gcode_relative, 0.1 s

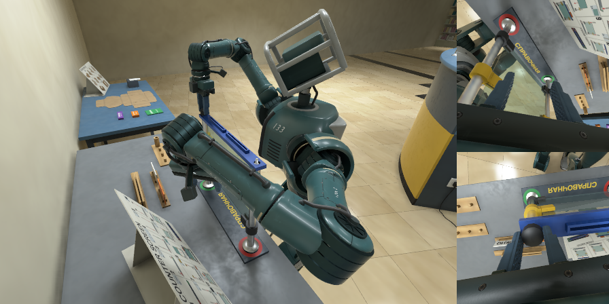R 361 -154 392, -2 0 -100, -47 88 1, 31. L 357 243 340, -16 -40 -90, 94 -35 -1, 56. Base. Camera 340 710 721, -7 -85 -52, -100 9 0

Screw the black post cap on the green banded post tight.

T1 G91 G1 X0.0 Y0.0 Z0.0 A-0.1 B0.2 C-12.0 S27.4
